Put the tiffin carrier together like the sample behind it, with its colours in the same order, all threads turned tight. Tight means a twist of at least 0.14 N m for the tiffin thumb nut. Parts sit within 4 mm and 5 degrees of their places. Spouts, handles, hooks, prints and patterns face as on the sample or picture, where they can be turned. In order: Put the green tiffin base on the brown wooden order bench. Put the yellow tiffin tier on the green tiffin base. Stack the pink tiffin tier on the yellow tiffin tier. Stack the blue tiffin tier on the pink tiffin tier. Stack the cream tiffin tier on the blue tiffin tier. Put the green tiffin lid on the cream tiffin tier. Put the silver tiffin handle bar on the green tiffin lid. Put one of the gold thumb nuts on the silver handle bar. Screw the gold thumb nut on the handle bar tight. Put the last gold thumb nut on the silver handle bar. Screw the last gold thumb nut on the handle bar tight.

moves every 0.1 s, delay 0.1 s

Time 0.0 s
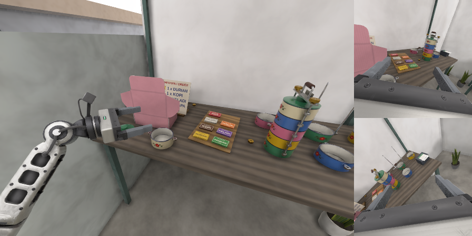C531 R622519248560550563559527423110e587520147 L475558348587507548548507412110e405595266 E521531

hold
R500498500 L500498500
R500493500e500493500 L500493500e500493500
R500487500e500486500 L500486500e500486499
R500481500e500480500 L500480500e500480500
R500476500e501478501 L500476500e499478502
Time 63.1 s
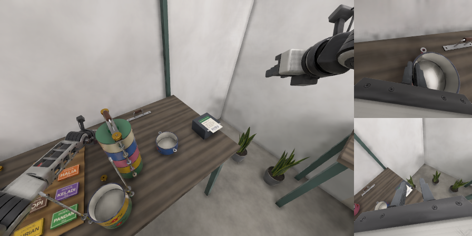C542 R575545348507557582600500491034e626526259 L395642378488564576599500515006e408585268 E495542

hold
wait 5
L500493500
L500481500
L500465501501501499500
L501453500500504499500
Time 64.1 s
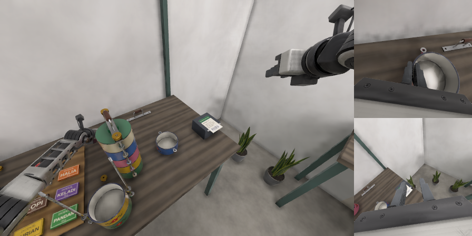C542 R575545348507558581600500491034e627526259 L395637378488564576599500515007e405584266 E495542

L501446500500508500500
L502444501500511500500
L503445501500513499500
L504444500500514499500
L503444500501514500500
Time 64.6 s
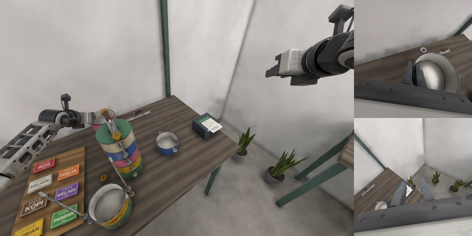C542 R575545348507557582600500491034e627526259 L396608378502565576600500497006e393574264 E495542

L503444501501514500500
L503444500500514499500
L502444500500514499500
L503446495500515500500
L507449486500516500500
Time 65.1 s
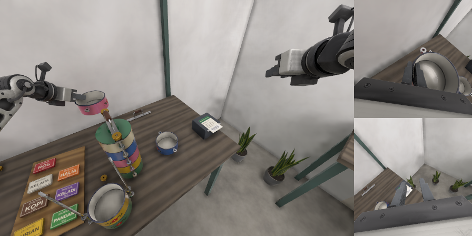C542 R575545348507557582600500491034e627526259 L398578378522564573596500471007e388561269 E495542

L510459473500517499500
L513473459500517499500
L515486450500516500500
L516495446500515500500
L517500445500514499500
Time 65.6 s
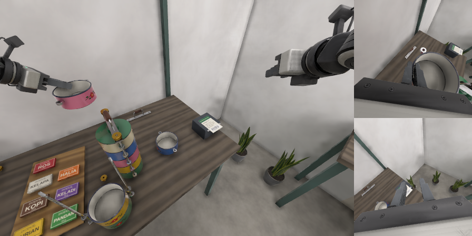C542 R575545348507558582600500491034e627526259 L405562355545564562581501441006e379557256 E495542

L518502445500514499500e484495455
L517502449499513499500e487490459
L515501456499511500500
L513501461499509500500e490475465
L513501465499509499500e493478469
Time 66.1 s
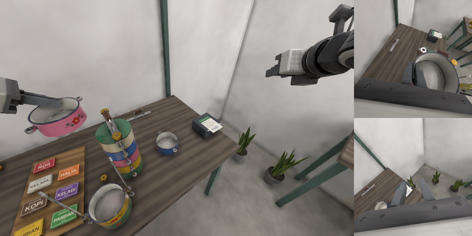C542 R575545348507557582600500491034e627526259 L413562330557564551566501425007e372549234 E495542

L513501468499509499500e499499479
L511501469500508500500e504518484
L510501468500508500500e507527487
L513500460499510500500
L516500451499512499500
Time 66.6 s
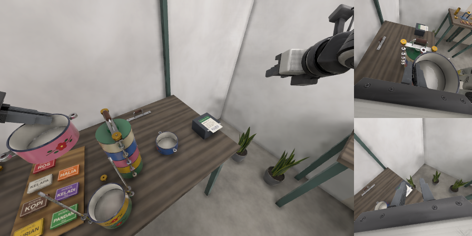C542 R575545348507558581600500491034e627526259 L419562311565564540552501415007e374557224 E495542

L518501446499513499500
L518501445499514500500
L518501445499514500500
L518501446499514500500
L516501450499512499500e516516480
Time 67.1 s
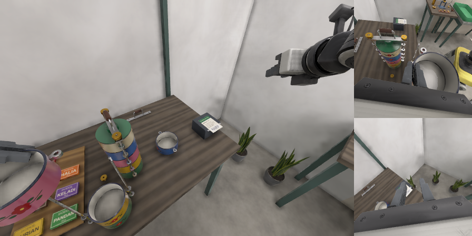C542 R575545348507558582600500491034e627526259 L428562285572564525532501405006e383573215 E495542

L514500457499511499500e511505476
L511500467499509500500e505497477
L508500477499506500500e502494481
L504500488e501496488
L501500496e501498495
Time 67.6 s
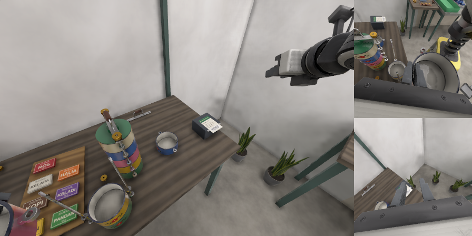C542 R575545348507558581600500491034e627526259 L434562266575564513516500401007e387573204 E495542

hold
hold
L497500509
L495500516
L494500517
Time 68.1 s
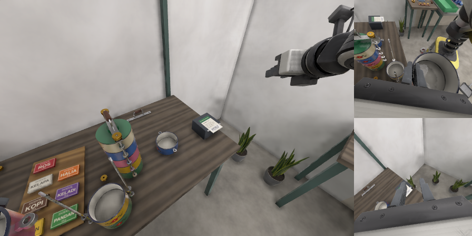C542 R575545348507557582600500491034e627526259 L433563269576564512516500401007e385571206 E495542

L495500514
L497500508
hold
hold
hold
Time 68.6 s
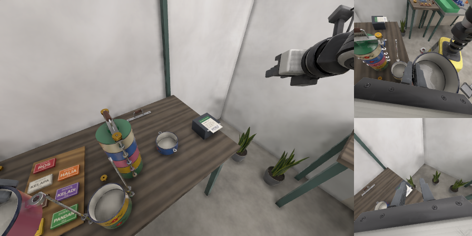C542 R575545348507558582600500491034e627526259 L431563273576564513517500401007e383569208 E495542

Le501503503
Le504512509
L500499500e507518515
Le509520518
Le510520519
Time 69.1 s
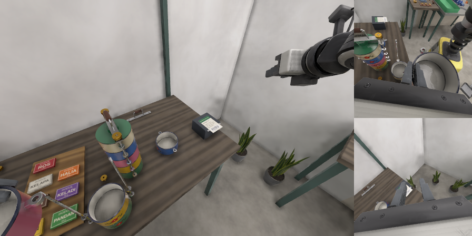C542 R575545348507557582600500491034e627526259 L431563273576564513517500401007e386576214 E495542

Le511520520
Le511519521
hold
Le503504506
hold
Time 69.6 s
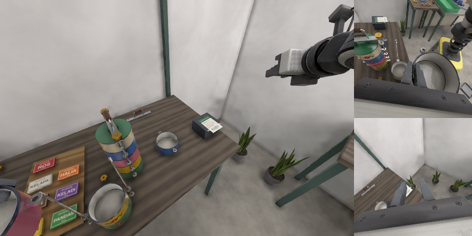C542 R575545348507557582600500491034e627526259 L431562273576564513517500401007e390584221 E495542

hold
L505500511e489487498
L511499524499501500500e476472496
L517499537e471461508
L520499546500500499500e476466525
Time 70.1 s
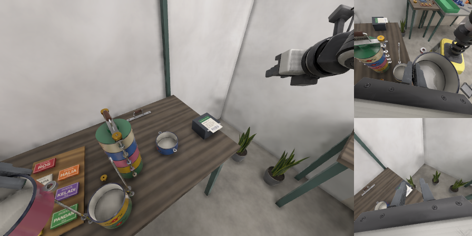C542 R575545348507557582600500491034e627526259 L436563283576565511515499401007e382574223 E495542

L521500548e483473535
L519503545e490479536
L513515532e498493522
L507529516500500500500
L503531506
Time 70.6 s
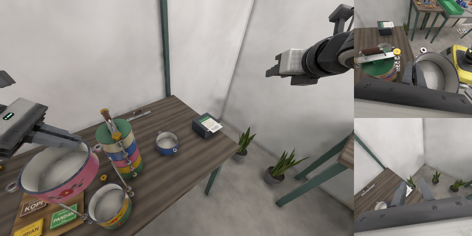C542 R575545348507558581600500491034e626526259 L444569301576564511515499401007e378567235 E495542

L501523501500500500500
L500512500
L499504500
hold
hold
hold
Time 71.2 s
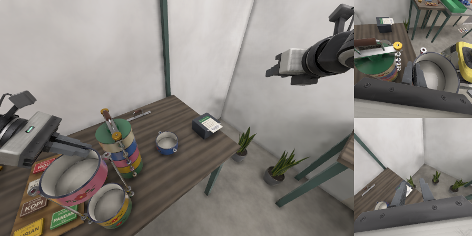C542 R575545348507557582600500491034e627526259 L444576302576564511515499401007e380569234 E495542

L500501500
L500504500
L500505500
L500505500
L500505500
L500506500
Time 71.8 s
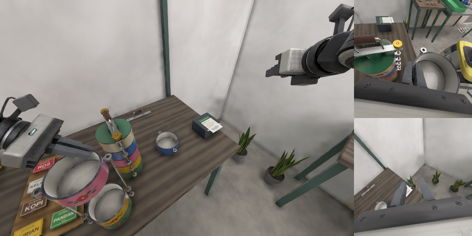C542 R575545348507558582600500491034e627526259 L444578302576564511515499401007e380570233 E495542

L500505500
L500505500
L500505499
L500505499
L500505500
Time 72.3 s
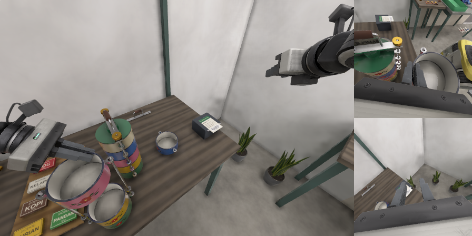C542 R575545348507557582600500491034e627526259 L444581302576564511515499401007e381571232 E495542

L500506500
L500499500
hold
hold
hold
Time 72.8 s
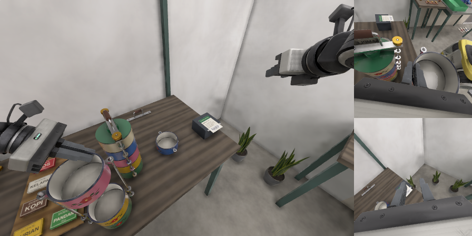C542 R575545348507558581600500491034e626526259 L444581302576564511515500401006e380571232 E495542

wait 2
L499500501
L498500501
hold
L499500499
L500500498
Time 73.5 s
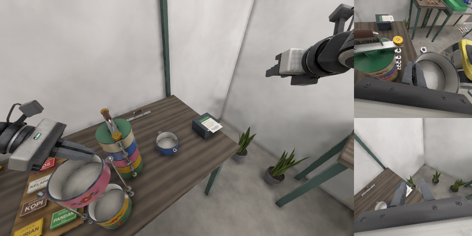C542 R575545348507557582600500491034e626526259 L444581302576564511515499401006e381571232 E495542

hold
L501500499
L501500499
L502500500
L501500501
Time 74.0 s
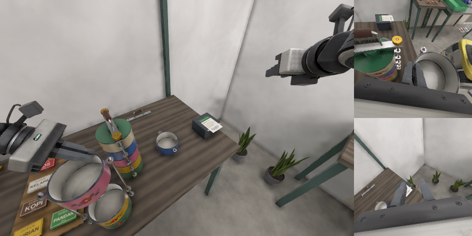C542 R575545348507558581600500491034e627526259 L444581301576564511515500401006e381571231 E495542

L500500502
hold
L498500501
L498500500
hold
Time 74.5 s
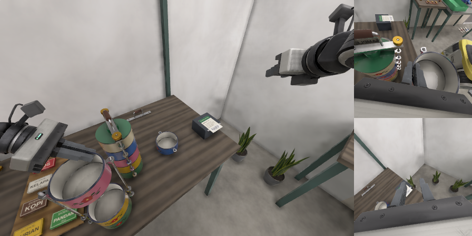C542 R575545348507557582600500491034e627526259 L444582302576564511515499401006e381571232 E495542

hold
hold
L500501499
L500503499
L500503499
hold
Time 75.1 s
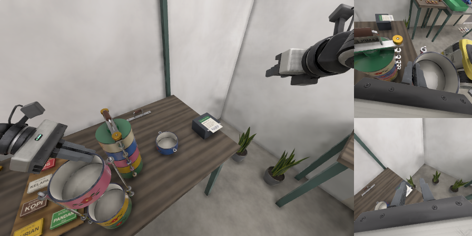C542 R575545348507558582600500491034e627526259 L444583302576564511515499401006e381572231 E495542

hold
hold
L500511500
L500524500500501500500
L500533500
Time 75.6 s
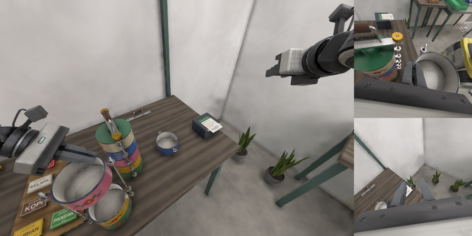C542 R575545348507558582600500491034e626526259 L444589302576564511514500401006e382573230 E495542

L500537500500500500500
L500538500
L500538500
L500536500
L500533500
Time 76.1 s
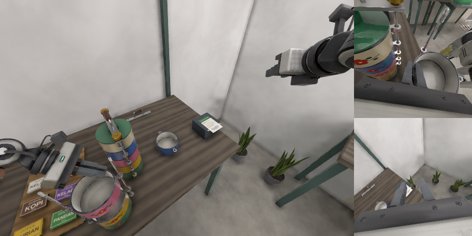C542 R575545348507558581600500491034e627526259 L444610302576564511514500401006e386579226 E495542

L500526500
L499518500
L499509499
hold
hold
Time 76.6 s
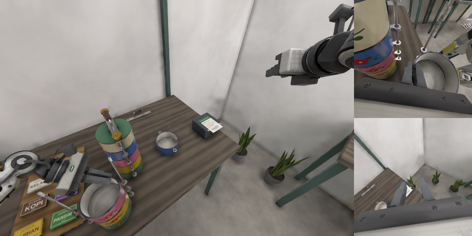C542 R575545348507557582600500491034e626526259 L444617302576564511514500401006e388582225 E495542

L500499500e508508499
Le517518498
Le523523498
Le525523500
L500500500500500500500e527522501
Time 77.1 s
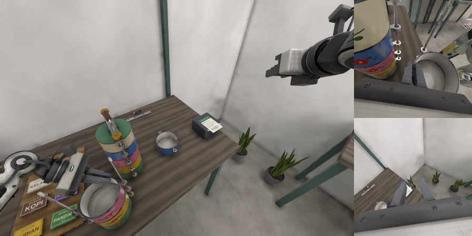C542 R575545348507558581600500491034e627526259 L444616302576564511514500401006e397591224 E495542

Le528521503
Le528519505
Le520513504
hold
hold
